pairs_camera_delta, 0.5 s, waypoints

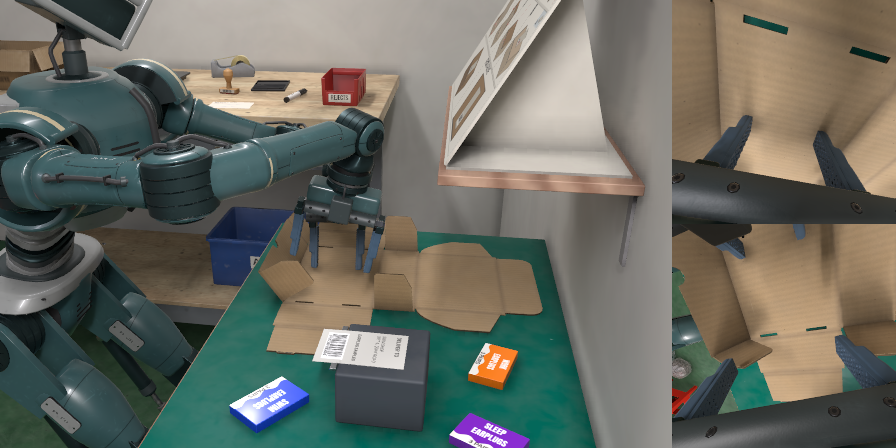R -7 50 1097, -19 89 41, 97 23 -4, 110. L 1 68 1243, -3 99 12, 99 4 -12, 70. Base. Camera 568, -1 -92 -39

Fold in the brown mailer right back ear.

R: position x=-14 y=+14 z=+8 rotation rx=-0.3 ry=+1.6 rz=-3.8 grip=-10 | L: position x=+1 y=+14 z=+7 rotation rx=+0.5 ry=-0.3 rz=-0.2 grip=+1 | base forward=+0 left=+0 turn_left=+0.0
